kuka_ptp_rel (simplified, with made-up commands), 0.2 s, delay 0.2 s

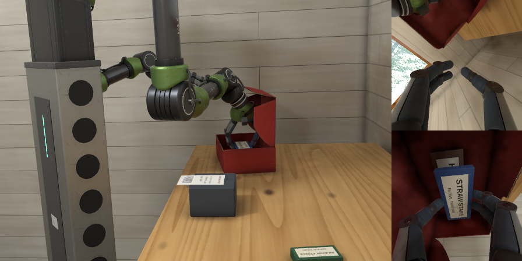R joints -28 -6 105 -31 -71 -110, 465 -58 850, 12 19 -97, -82 57 1, 50, tips 0 -33 145, 12 34 147, -12 34 147. L joints 8 -28 134 8 -53 -79, 467 161 1033, 75 -61 -27, 36 71 -61, 14, tips 0 16 146, 12 -15 147, -12 -15 146. Torso joints 687. Base. Camera -513 -1129 1187, 58 79 -19, 80 -60 -4

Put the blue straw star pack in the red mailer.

R: PTP_REL {A1 0.07, A2 0.02, A3 -0.78, A4 -0.14, A5 0.68, A6 0.37}
R: GRIP(52.1)
R: SET_thumb({thumb_x 0.0, thumb_y -9.4, thumb_z 1.1})
R: SET_index({index_x 0.0, index_y 8.2, index_z 1.0})
R: SET_middle({middle_x 0.0, middle_y 7.7, middle_z 1.0})
L: GRIP(14.0)
